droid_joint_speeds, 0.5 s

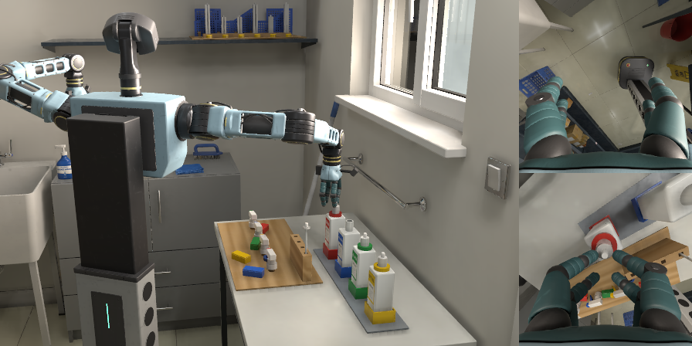R joints 68 93 -85 90 -89 73 -2, 370 -557 208, -1 0 -100, -100 3 1, 18, tips 19 -17 131, 19 17 131, -19 17 131, -19 -17 131. L joints 29 112 -14 118 115 -95 111, 341 409 436, 0 0 -100, 0 -100 0, 112, tips 19 66 131, 19 -66 131, -19 -66 131, -19 66 131. Torso joints 833. Base. Camera -1424 -888 840, 91 30 -28, 31 -95 0

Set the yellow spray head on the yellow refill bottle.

[0.01, 0.13, 0.09, 0.43, -0.07, 0.12, 0.76, 0.67, 0.000, -0.020, 0.000, 0.000, 0.020, 0.000, 0.000, 0.020, 0.001, 0.000, -0.021, 0.001, 0.00, 0.00, 0.00, 0.00, 0.00, 0.00, 0.00, 0.00, 0.000, 0.000, 0.000, 0.000, 0.000, 0.000, 0.000, 0.000, 0.000, 0.000, 0.000, 0.000, 0.000, 0.000, 0.000, 0.000]
